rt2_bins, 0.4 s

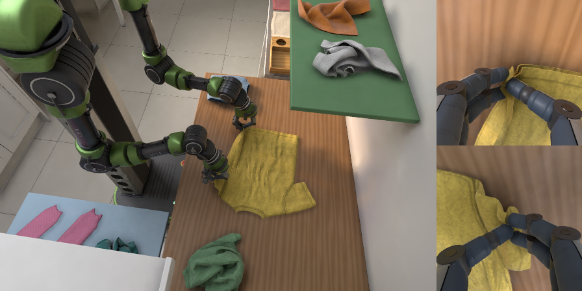R 411 -192 854, -2 0 -100, -97 23 2, 0, tips 0 -4 141, 12 7 144, -12 7 144. L 495 75 830, -1 0 -100, 100 3 -1, 0, tips 0 5 141, 12 -9 145, -12 -7 144. Base. Camera 479 -593 1766, -7 51 -86, 99 14 0

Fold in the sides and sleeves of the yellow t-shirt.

0 143 127 143 128 140 128 255 128 128 128 128 128 128 128 128 128 131 128 132 129 141 127 255 128 128 128 128 128 128 128 128 128 128 128 128
